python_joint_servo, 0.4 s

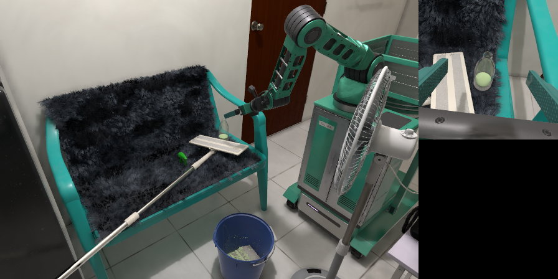R joints 3 59 -24 132 35 -19 -92, 585 -495 661, -4 -82 -57, -100 4 1, 128. Camera 1495 494 1331, -50 -68 -53, -81 59 0
arm.servo_j([0.055, 1.031, -0.423, 2.307, 0.616, -0.327, -1.611])
arm.gripper.move(0.128)

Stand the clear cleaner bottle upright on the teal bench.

finish()
